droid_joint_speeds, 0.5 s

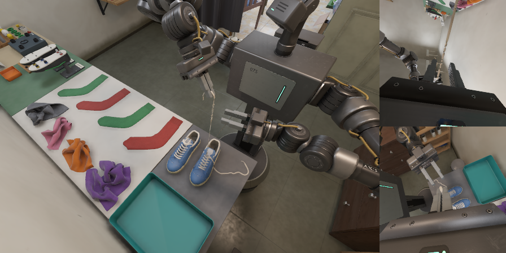R joints 137 33 -88 104 -61 45 -73, 438 -73 523, 8 57 -82, 99 -13 0, 1. L joints 102 44 -96 139 2 -20 -82, 425 -9 443, 28 -96 0, 96 28 0, 30. Torso joints 719. Base. Camera 767 147 920, -41 -39 -83, -65 76 -4

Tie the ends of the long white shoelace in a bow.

[0.00, 0.00, 0.00, 0.00, 0.00, 0.00, 0.00, 1.00, -0.02, -0.13, 0.02, -0.07, 0.00, -0.06, 0.00, 0.73, 0.000, 0.000, 0.000, 0.000]
